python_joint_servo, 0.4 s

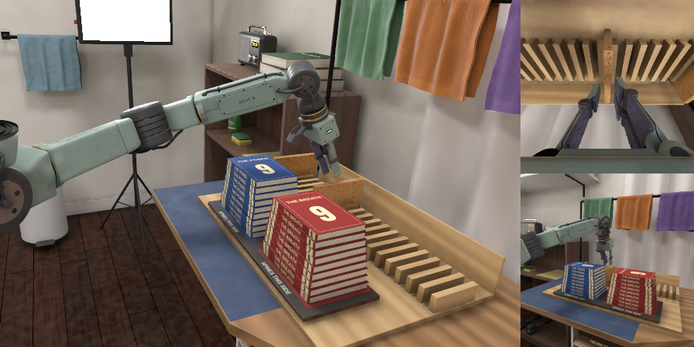R joints -38 94 71 64 -74 -86 -25, 958 77 156, 44 0 -90, 0 100 0, 23. Torso joints 604. Base. Camera 339 -748 526, 42 83 -36, 90 -43 5
arm.servo_j([-0.662, 1.648, 1.236, 1.116, -1.294, -1.495, -0.428])
arm.gripper.move(0.023)
torso.move(0.604)
base.move(0.000, 0.000, 0.000)

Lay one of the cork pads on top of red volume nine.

arm.servo_j([-0.654, 1.631, 1.243, 1.104, -1.279, -1.478, -0.422])
